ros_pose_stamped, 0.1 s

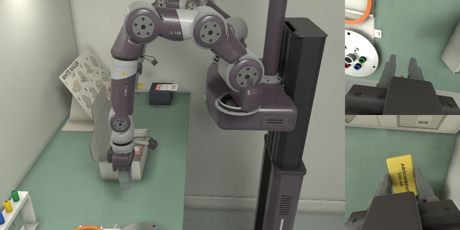R 500 -476 963, 18 4 -98, 25 -97 1, 49. L 396 267 963, 2 1 -100, 0 -100 -1, 28. Base. Camera 178 1079 1650, 7 -87 -48, -100 -7 -2
right_pose: {position: {x: 0.5000, y: -0.4763, z: 0.9625}, orientation: {x: -0.988, y: -0.124, z: -0.094, w: 0.007}}
right_gripper: {position: 0.0489}
left_pose: {position: {x: 0.3959, y: 0.2673, z: 0.9627}, orientation: {x: -1.000, y: -0.001, z: -0.008, w: 0.005}}
left_gripper: {position: 0.0280}
base: {forward: 0.0000, left: 0.0000, turn_left: 0.000}

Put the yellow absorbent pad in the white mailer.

right_pose: {position: {x: 0.4877, y: -0.4206, z: 0.9674}, orientation: {x: -0.991, y: -0.111, z: -0.076, w: 0.009}}
right_gripper: {position: 0.0469}
left_pose: {position: {x: 0.3962, y: 0.2672, z: 0.9627}, orientation: {x: -1.000, y: -0.001, z: -0.008, w: 0.006}}
